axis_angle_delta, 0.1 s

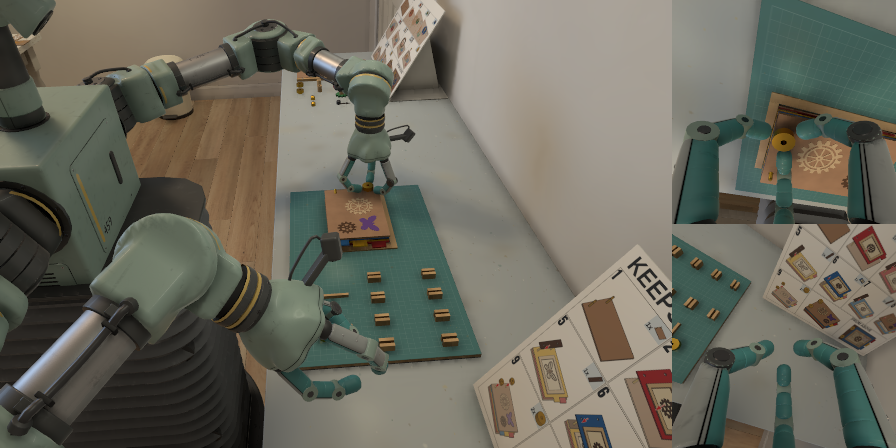R 481 -353 183, 70 1 -71, 0 -100 -1, 27, tips 0 -22 146, 18 10 146, -19 11 146. L 559 200 39, 0 0 -100, 71 -70 0, 31, tips 0 23 132, 20 -12 132, -21 -12 132. Base. Camera 442 -667 626, 4 79 -62, 100 -7 -2

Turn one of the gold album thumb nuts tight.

right thumb: 0.0 0.0 0.0; index: -0.1 0.0 0.0; middle: 0.0 0.0 0.0
left position: 0.0 -0.1 0.0; rotation: 0.00 0.00 1.00 35.5; gripper: 3.1; thumb: 0.0 0.0 0.0; index: -0.1 0.0 0.0; middle: 0.0 0.0 0.0
base: 0.0 0.0 0.0
